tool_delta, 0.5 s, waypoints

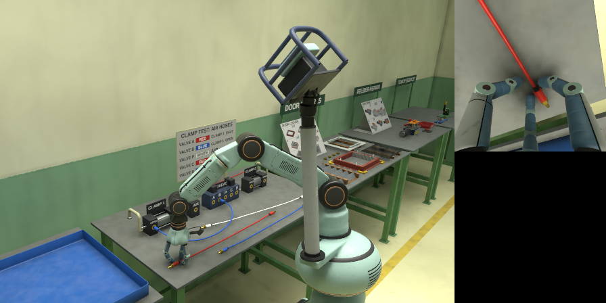R -169 917 1315, 0 100 0, -24 0 -97, 32, tips 0 -24 146, 20 12 146, -21 12 146. Base. Camera 932, 1 32 95, 100 -3 0

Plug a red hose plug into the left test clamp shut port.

R500499500500500499490t500505500i496498500m504498500
